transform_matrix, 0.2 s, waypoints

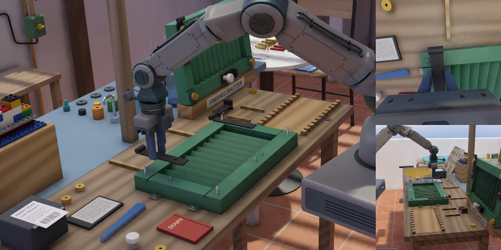R 554 320 880, 0 0 -100, 17 -99 0, 29. Base. Camera -575 1304 1608, 66 -64 -40, -72 -69 -6
matrix: 0.985 0.172 -0.001 0.554 0.172 -0.985 -0.001 0.320 -0.001 0.001 -1.000 0.880; gripper: 0.029
base: 0.000 0.000 0.000

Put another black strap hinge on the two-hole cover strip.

matrix: 0.985 0.172 -0.009 0.551 0.172 -0.985 -0.003 0.340 -0.010 0.002 -1.000 0.874; gripper: 0.000
